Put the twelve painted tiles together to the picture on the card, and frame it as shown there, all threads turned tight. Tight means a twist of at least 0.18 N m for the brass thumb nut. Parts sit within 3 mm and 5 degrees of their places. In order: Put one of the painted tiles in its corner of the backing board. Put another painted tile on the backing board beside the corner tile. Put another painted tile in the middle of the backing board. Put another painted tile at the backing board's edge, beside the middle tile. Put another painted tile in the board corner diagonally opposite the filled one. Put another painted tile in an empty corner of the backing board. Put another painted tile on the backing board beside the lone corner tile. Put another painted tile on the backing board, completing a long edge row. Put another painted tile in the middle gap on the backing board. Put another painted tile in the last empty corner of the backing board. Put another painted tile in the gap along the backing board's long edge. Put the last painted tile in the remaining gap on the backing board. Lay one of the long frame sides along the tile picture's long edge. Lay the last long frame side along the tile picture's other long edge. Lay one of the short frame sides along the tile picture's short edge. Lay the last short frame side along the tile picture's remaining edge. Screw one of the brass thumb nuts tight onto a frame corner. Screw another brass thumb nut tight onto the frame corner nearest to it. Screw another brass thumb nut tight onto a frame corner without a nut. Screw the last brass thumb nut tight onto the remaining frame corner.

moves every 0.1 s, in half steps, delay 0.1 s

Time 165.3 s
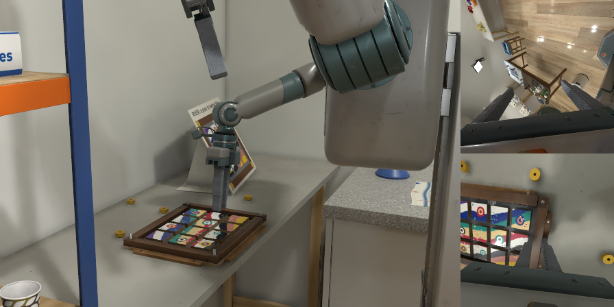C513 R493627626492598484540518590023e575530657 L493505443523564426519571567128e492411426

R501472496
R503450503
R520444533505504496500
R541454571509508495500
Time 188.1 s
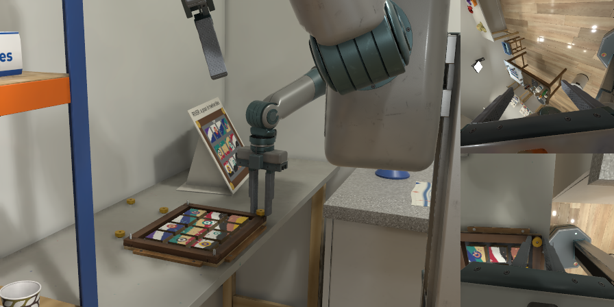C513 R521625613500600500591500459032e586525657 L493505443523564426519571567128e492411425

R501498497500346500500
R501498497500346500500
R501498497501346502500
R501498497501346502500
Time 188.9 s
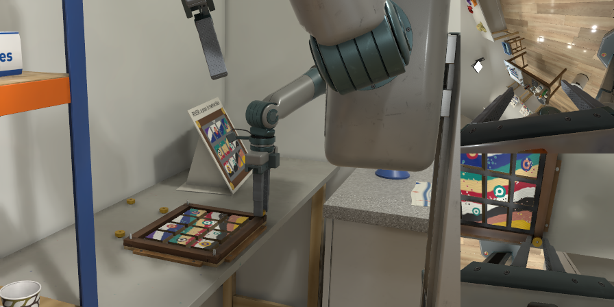C513 R521624613500600500530500595032e586524658 L493505443523564426519571567128e492411425

R501498497500402500500
R501498497500442500500
hold
hold
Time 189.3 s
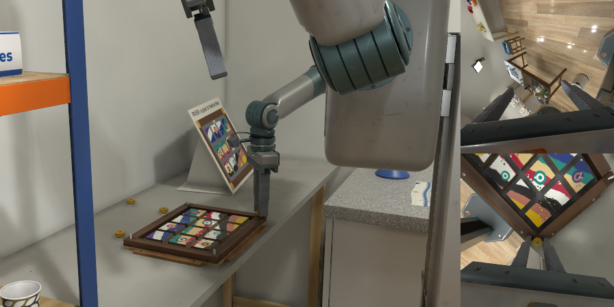C513 R521625613500600500471500596032e585524658 L493505443523564426519571567128e492411425

hold
hold
R501496497500534500469
R501496497500570500500e501496502
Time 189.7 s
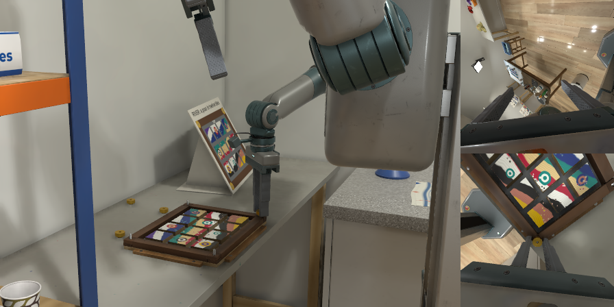C513 R521625613500600500467500594032e585524658 L493505443523564426519571567128e492411425

R501496497500608500500
R501496497500632500500
R501496497500646500500
R501496497500652500500
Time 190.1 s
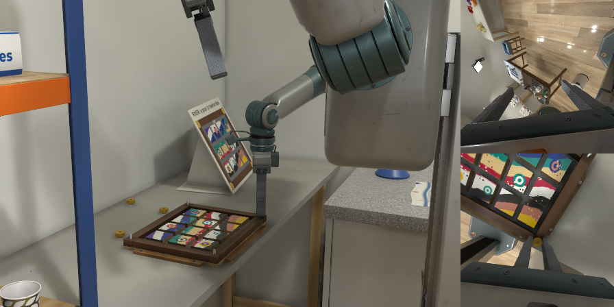C513 R521625613500600500514500599025e585524658 L493505443523564426519571567128e492411426

R501496497500652500500
R501496497500654500500
R501496497500654500500
R501496497502654499500
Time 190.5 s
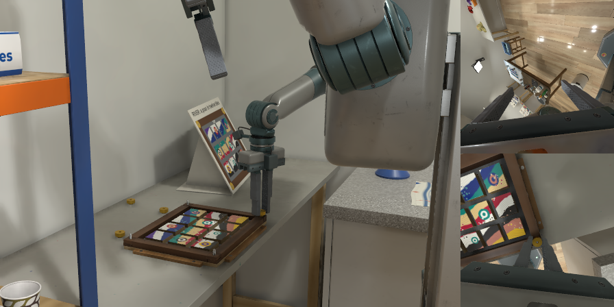C513 R521625613500600500583500556025e586524658 L493505443523564426519571567128e492411426

R501496497502654499500
R501496497500654500500e498498501
R501496497500654500500
R501496497500654500500
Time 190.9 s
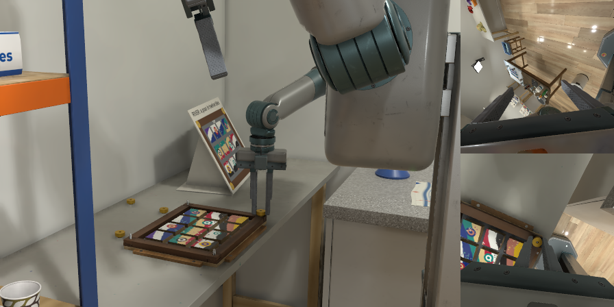C513 R521625613500600500597500475025e586525657 L493505443523564426519571567128e492411425

R501496497500654500500
R501496497500654500500
R501496497500654500500
R501496497500654500500
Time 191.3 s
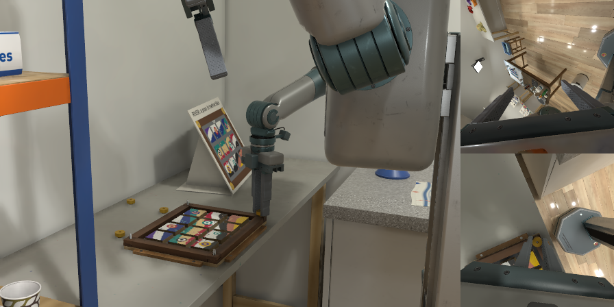C513 R521625613500600500555500417025e587525657 L493505443523564426519571567128e492411425

R501496497500654500500
R501496497500654500500
R501496497500654500500
R501496497500656500500
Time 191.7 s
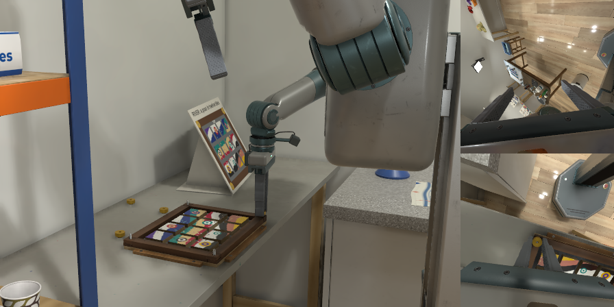C513 R521625613500600500464500407025e587526657 L493505443523564426519571567128e492411425

R501496497500656500500
R501496497500654500500
R501496497500652500500
R501496497500642500500
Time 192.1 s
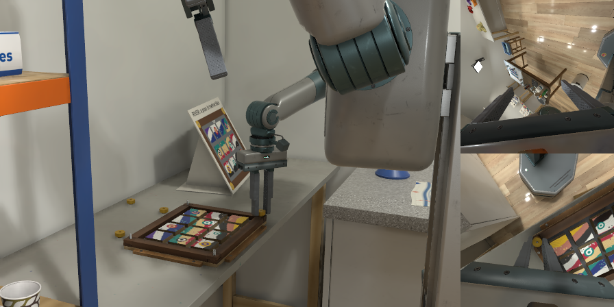C513 R521625613500600500406500465025e588528657 L493505443523564426519571567128e492411425

R501496497500624500500
R501496497500560500500e496496501
R501496497500486500510
R501496497500420500507
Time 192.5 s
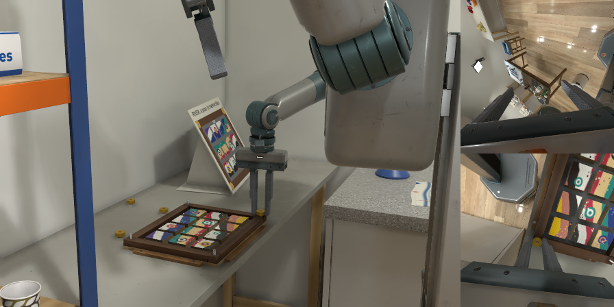C513 R521625613500600500405500531025e588528657 L493505443523564426519571567128e492411425

R501496497500380500500
R501496497500358500500
R501496497500350500500
R503496497500348500500
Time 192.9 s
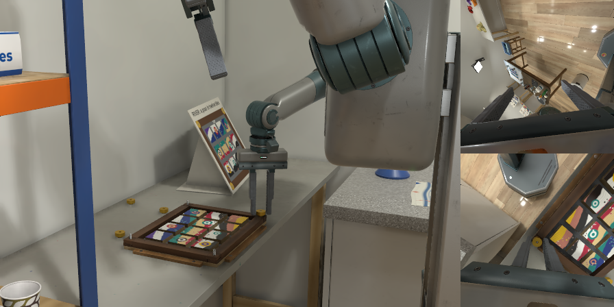C513 R521625613500600500402500479032e588527657 L493505443523564426519571567128e492411426

R503498497500346500500
R501498497500346500500
R502498499500346500500
R502498499500346500500
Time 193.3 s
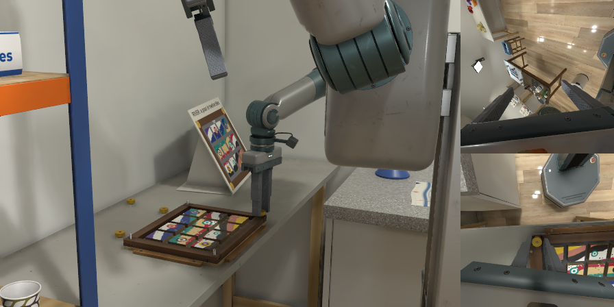C513 R521624613500600500442500419032e587526657 L493505443523564426519571567128e492411426

R502498499500346500500
R501498497500346500500
R501498497500346500500
R501498497501346502500
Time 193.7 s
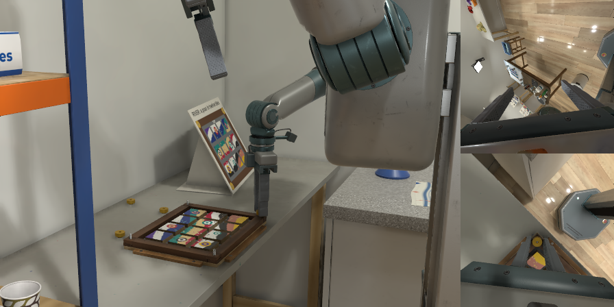C513 R521625613500600499532499405032e587526657 L493505443523564426519571567128e492411426

R501498497501346502500
R501496497501346502500
R501496497500346500500
R501498497500346500500
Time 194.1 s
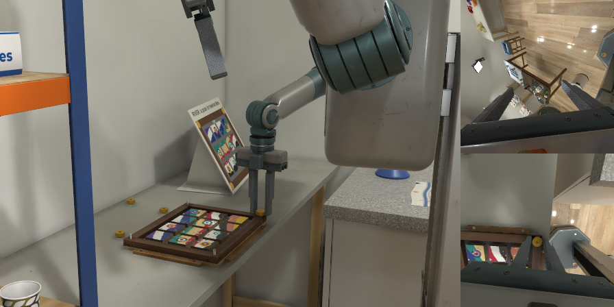C513 R521625613500600500592500461032e587525657 L493505443523564426519571567128e492411426

R501498497500346500500
R501498497501346502500
R501498497501346502500e492490503
R501498497501346502500
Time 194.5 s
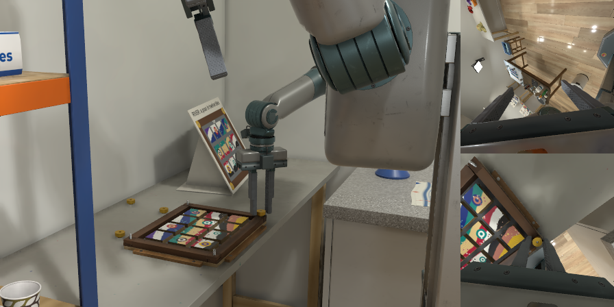C513 R521625613500600500594500533032e586525657 L493505443523564426519571567128e492411426

R501496497500346500500
R502498499500346500500
R502498499500356500500
R502498499500372500497
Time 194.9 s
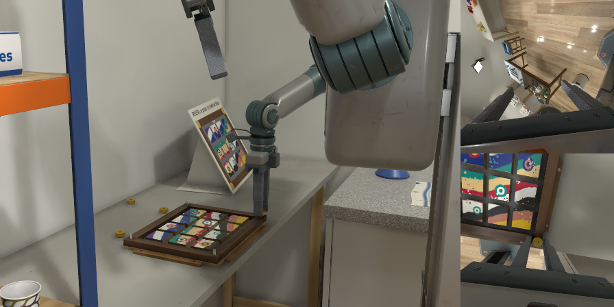C513 R521624613500600500538500593032e585523658 L493505443523564426519571567128e492411426

R501496497500434500497
R501496497500508500471
R501498497500576500500
R501498497500618500500
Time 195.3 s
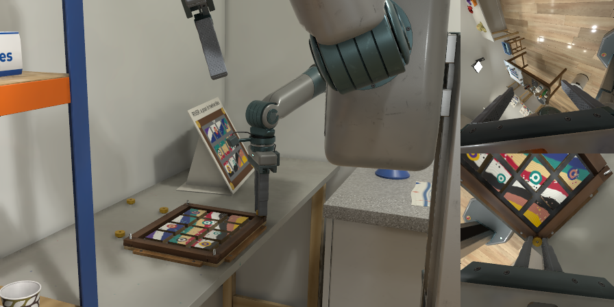C513 R521624613500600500483500598025e585523658 L493505443523564426519571567128e492411426

R501498497500640500500
R501498497500648500500
R501498497500652500500
R501498497500654500500
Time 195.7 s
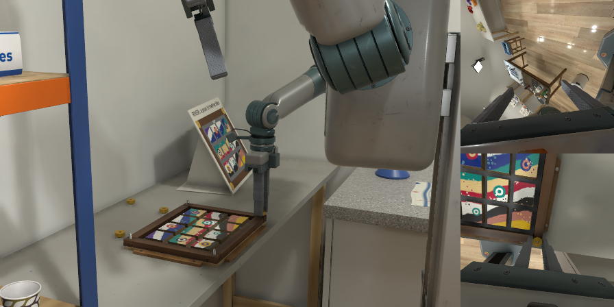C513 R521624613500600500549500587025e586524658 L493505443523564426519571567128e492411426

R501498497500654500500
R501498497500654500500
R501498497502654499500
R501498497502654499500
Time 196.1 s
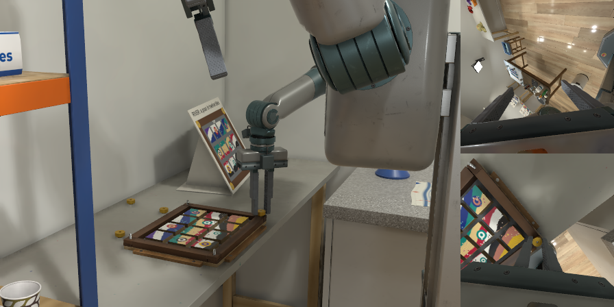C513 R521625613500600500598500521025e586525658 L493505443523564426519571567128e492411426

R501498497500654500500
R501498497500654500500e498500501
R501498497500654500500
R501498497500654500500
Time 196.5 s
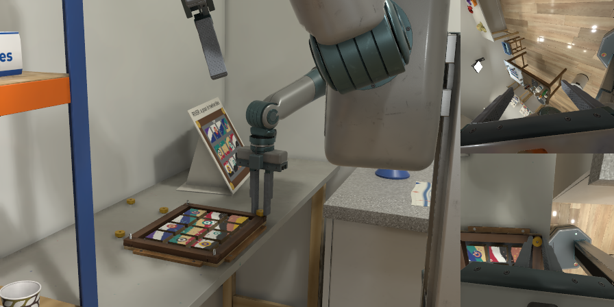C513 R521625613500600500581500441025e587525657 L493505443523564426519571567128e492411426

R501498497500654500500
R501498497500654500500
R501496497500656500500
R501496497500656500500
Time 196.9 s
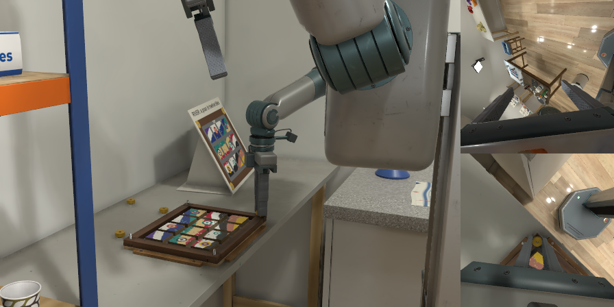C513 R521625613500600500510500400025e587526657 L493505443523564426519571567128e492411426

R501496497500654500500
R501496497500654500500
R501496497500654500500
R501496497500654500500
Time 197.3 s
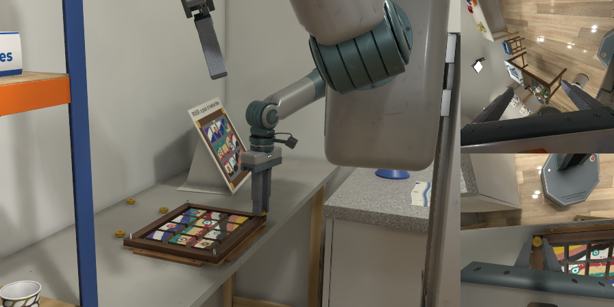C513 R521625614500600500432500427025e587527657 L493505443523564426519571567128e492411426

R501496497500654500500
R501498497500496500500
hold
hold
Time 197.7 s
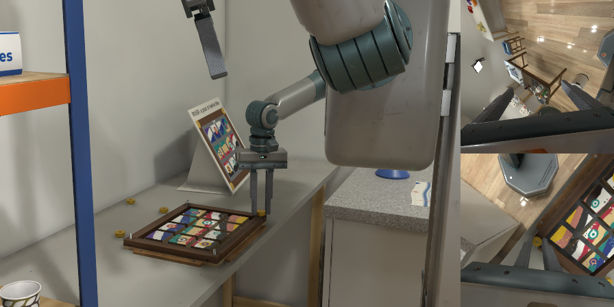C513 R521625614500600500401500489025e588528657 L493505443523564426519571567128e492411425

hold
hold
R501498497500516500500
R501498497500544500500
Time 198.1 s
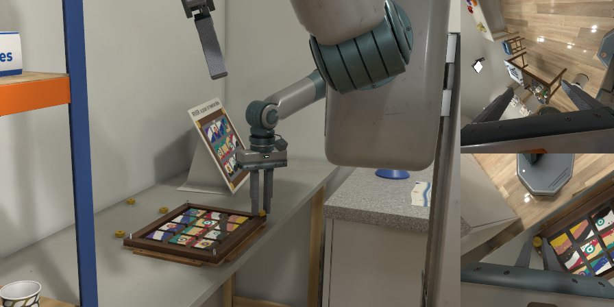C513 R521625614500600500408500460024e588528657 L493505443523564426519571567128e492411426

R501498497500574500500
R501498497500494500500
hold
hold
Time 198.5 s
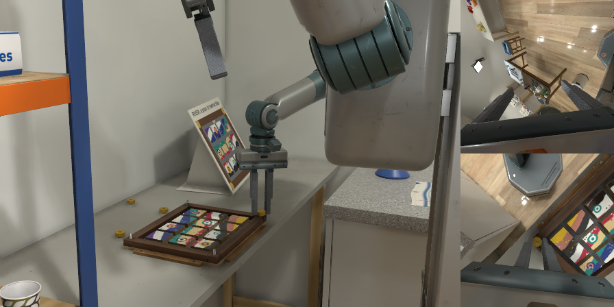C513 R521625613500600500402500480024e588528657 L493505443523564426519571567128e492411426

hold
hold
R501498497500496500511
hold
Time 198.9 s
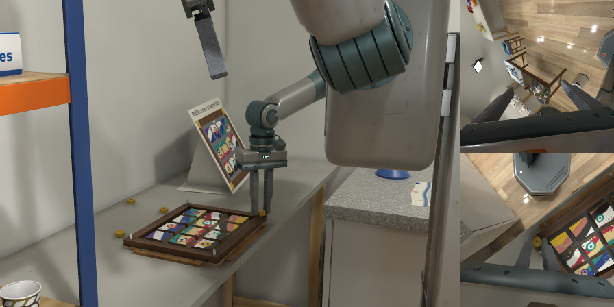C513 R521625614500600500406500466023e588528657 L493505443523564426519571567128e492411426

hold
hold
R501494497
R501474497
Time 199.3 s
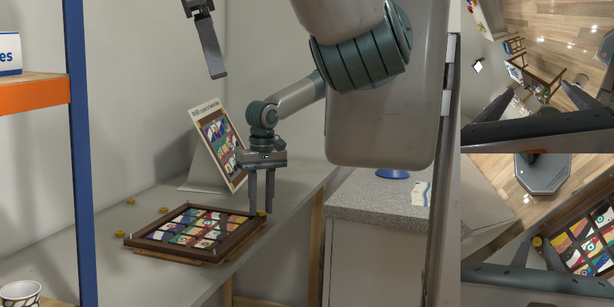C513 R521625614500600500407500464034e588528657 L493505443523564426519571567128e492411426

R497452499500496500500
R479454505500464500500
R454470513500422500500
R431486521500390500500
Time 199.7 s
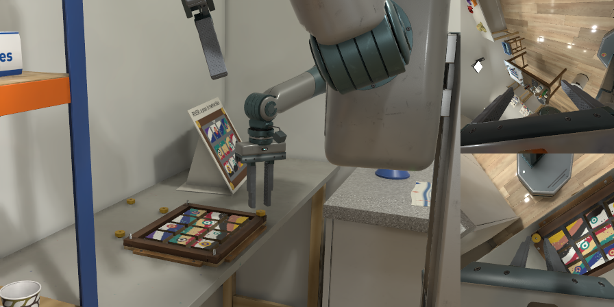C513 R520620614500600500408500460034e588525657 L493505443523564426519571567128e492411426

R420494525500372500506
R416496526501364502500
R413498525501360502500
R414498527501360502500
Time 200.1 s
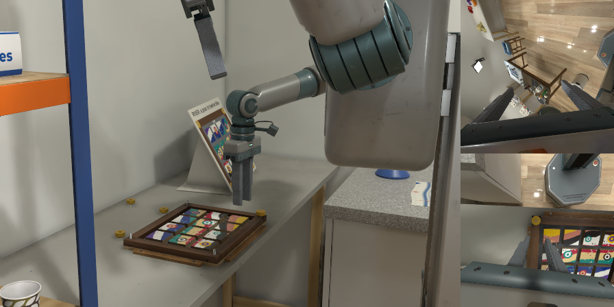C513 R507618618500600499459500409040e581531657 L493505443523564426519571567128e492411426

R413498525501360502500e432526493
R415498524501360502500
R413496525501360502500
R414496527501358502500
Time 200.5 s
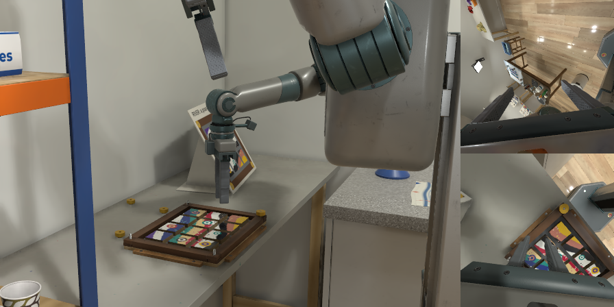C513 R493618623500600499534499406040e572535656 L493505443523564426519571567128e492411426

R414496527503358501500
R414498527503358501500
R413498525501360502500
R415498524501360502500
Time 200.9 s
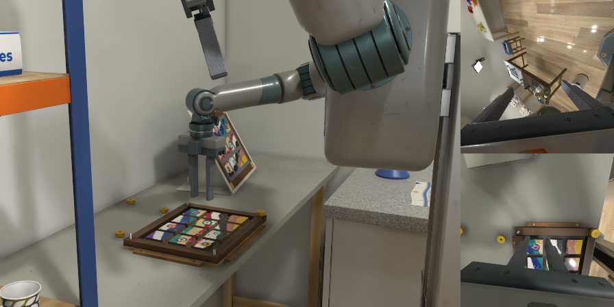C513 R479618627501600499590499456040e560538654 L493505443523564426519571567128e492411426

R416496526501362502500
R416496526501362502500
R416498526501364502500
R417502523501366502500e423494477
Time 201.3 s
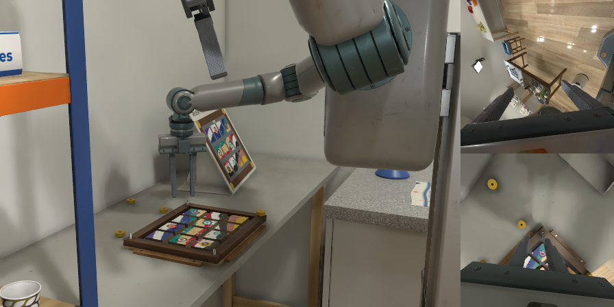C513 R466618632501600499595499530040e549540651 L493505443523564426519571567128e492411426

R427512522501380502500
R444522516501408504500
R465528510501440502500
R482526504503468501500
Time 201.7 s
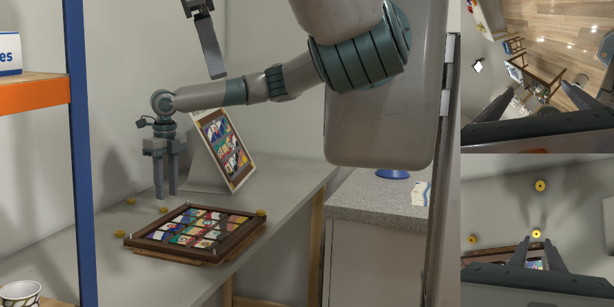C513 R454621635501600499561500580040e538539647 L493505443523564426519571567128e492411426

R492518503
R499512498501494502500
R501506497501498502500
hold
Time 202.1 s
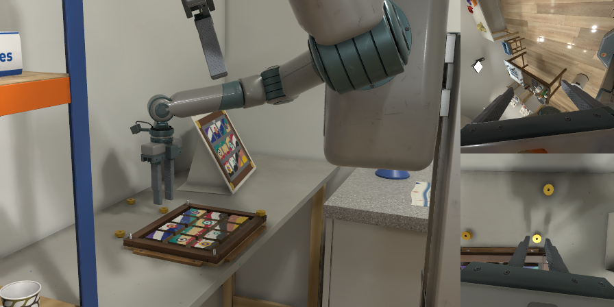C513 R453624636501600500552500585040e536541646 L493505443523564426519571567128e492411426

hold
hold
R501514497
R501528496500502500500
R501536496
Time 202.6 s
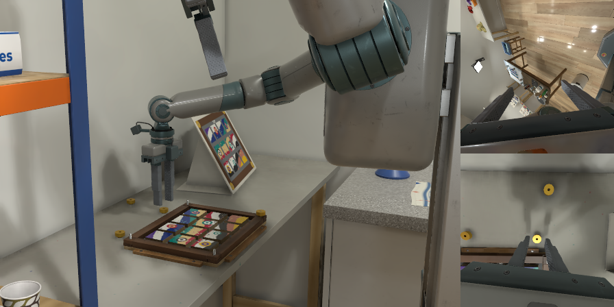C513 R453625636500600500552500585040e536541646 L493505443523564426519571567128e492411426

R501532497
R501520497
R501510497501500502460
hold
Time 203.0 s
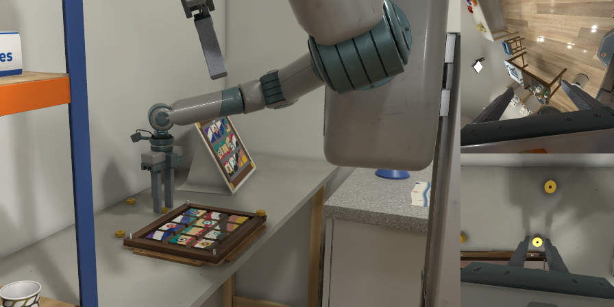C513 R453631635500600500553500585040e535544645 L493505443523564426519571567128e492411426

hold
hold
R502494499
R502476499
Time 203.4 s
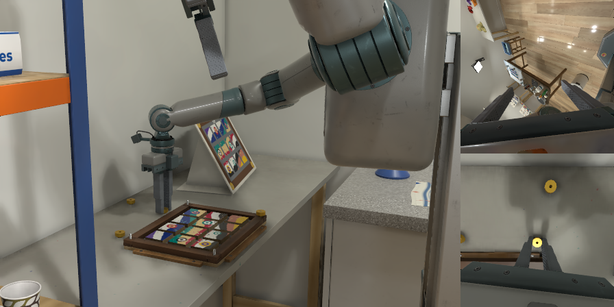C513 R453631635500600500553500585023e535544645 L493505443523564426519571567128e492411426

R506454498500498500500
R531430498500480500500
R561418499500460500500
R591430501500440500500
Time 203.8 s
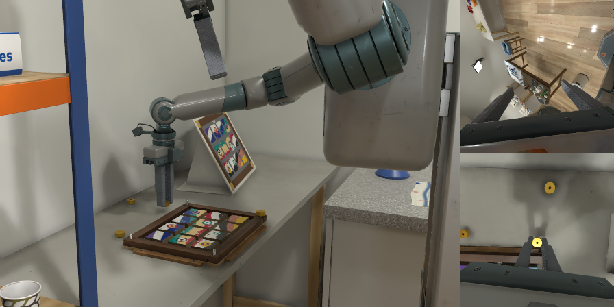C513 R455625635500600500548500587023e537541646 L493505443523564426519571567128e492411426

R606452501499430498500
R597476499499436498500
R573490499499450498500
R546500497499468498500
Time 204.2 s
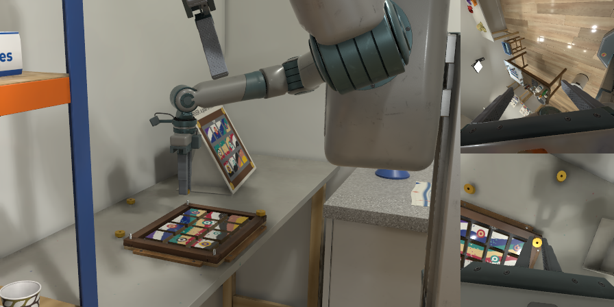C513 R468617636499600501520500598023e551535653 L494505443523564426519571567128e492411426

R522506497
R509506497
hold
R504500499
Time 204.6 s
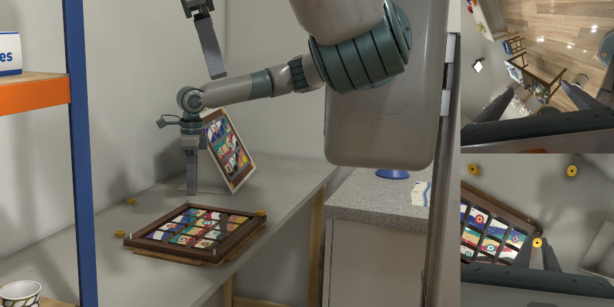C513 R473618636500600500506500600023e555533654 L493505443523564426519571567128e492411425

hold
hold
hold
hold
R489500499
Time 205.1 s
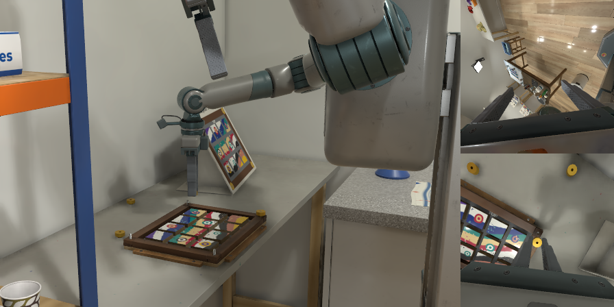C513 R474619636500600500506500600023e555533654 L493505443523564426519571567128e492411426

R481504500
R477508499
R480510498
R489510497
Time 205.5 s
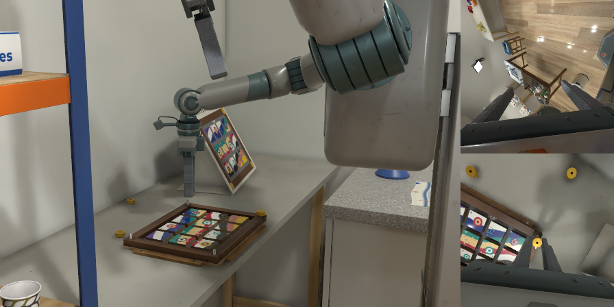C513 R471620636500600500506500600023e553534654 L493505443523564426519571567128e492411425

R496510499501498502500
R501510497
R501512497
R501514497
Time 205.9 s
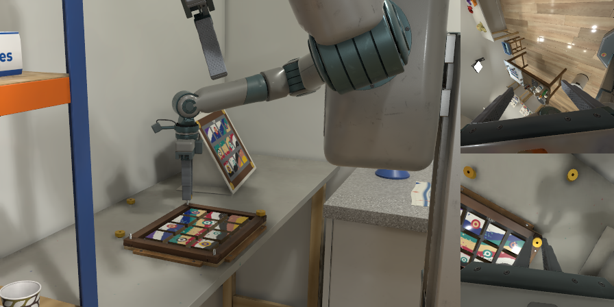C513 R470622636500600500505500600023e552536653 L493505443523564426519571567128e492411425

R501516497
R501512497
hold
hold
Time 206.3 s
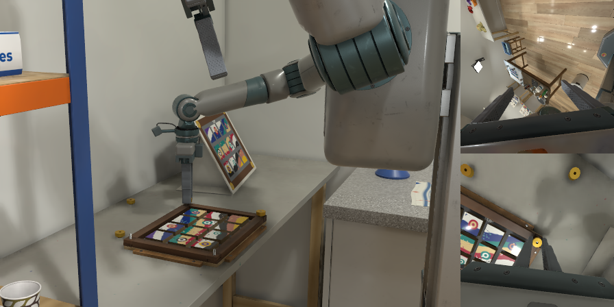C513 R470624636500600500505500600023e551537653 L493505443523564426519571567128e492411426

R501502497500536500500
R501502497500572500500
R502502499500610500500e492508496
R502502499500632500500
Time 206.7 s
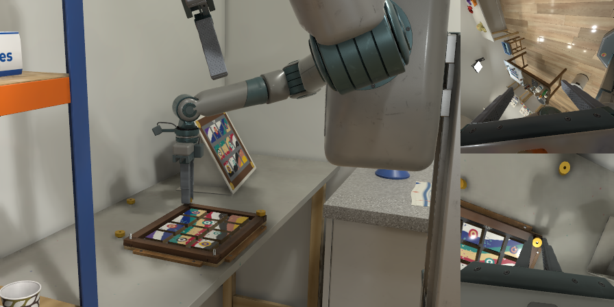C513 R470624636500600500526500596023e551537652 L493505443523564426519571567128e492411426

R502502499500646500500
R502502499500652500500
R502502499500654500500
R502502499500654500500
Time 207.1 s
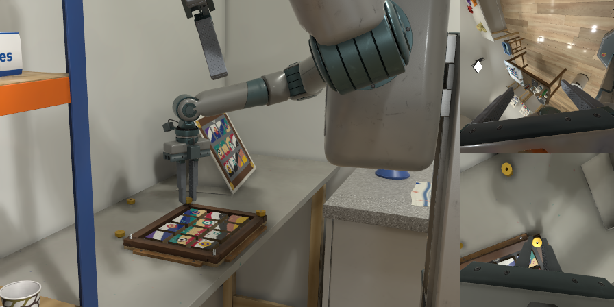C513 R470624637500600500586500550023e552538652 L493505443523564426519571567128e492411426

R501502497500656500500
R501502497500656500500
R501502497500656500500
R501502497500656500500e498514494
